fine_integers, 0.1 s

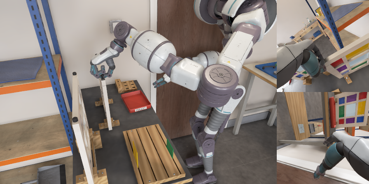R 300 -270 -20, 37 -63 -69, 86 52 -1, 119, tips 21 -14 152, 30 130 154, 6 130 154. L 717 213 311, 5 1 -100, -99 -13 -5, 0, tips 26 -50 132, 28 -63 133, 9 -55 78. Base. Camera 642 1110 774, -9 -85 -53, -99 13 -4
30034,-26984,-1953,11680,20831,-5182,11900,2137,-1365,15189,2991,12969,15356,576,13034,15448,71693,21280,31078,-23321,20477,-543,0,2608,-4976,13232,2823,-6345,13349,883,-5548,7848,0,0,0

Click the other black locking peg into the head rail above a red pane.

29943,-26873,-1968,11671,20831,-5202,11900,2124,-1353,15192,2996,12954,15362,572,13022,15453,71676,21903,31211,-23387,20443,-574,31,2905,-7568,11569,3323,-4146,11851,884,-5501,7920,-4,-3,-3
